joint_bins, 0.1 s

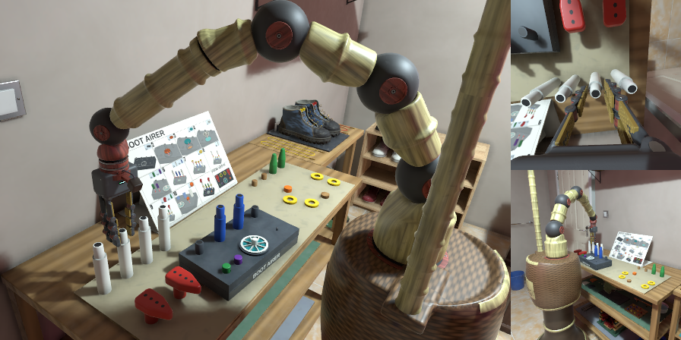R joints -31 33 25 69 1 52 32, 622 365 148, -1 1 -100, 3 100 1, 36. Torso joints 252. Camera -84 816 741, 51 -73 -45, -80 -60 6

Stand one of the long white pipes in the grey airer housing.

128 128 128 128 128 128 128 69 128
